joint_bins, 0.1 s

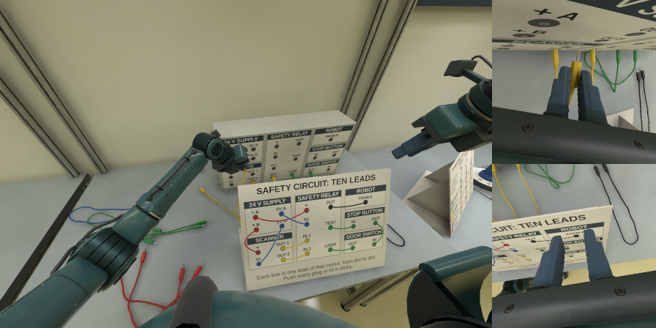R joints 124 101 -91 128 93 -97 27, 337 -418 363, 42 0 -91, 1 -100 0, 24. L joints 53 -3 -47 69 42 -68 38, 587 -118 167, 38 -53 -76, -26 -84 47, 11. Torso joints 498. Base. Head -13 40. Camera 112 -19 586, 75 -17 -64, -22 -98 0

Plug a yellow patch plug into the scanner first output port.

128 128 128 128 128 128 128 55 121 122 126 124 110 138 147 0 128 128 128 128 128 128
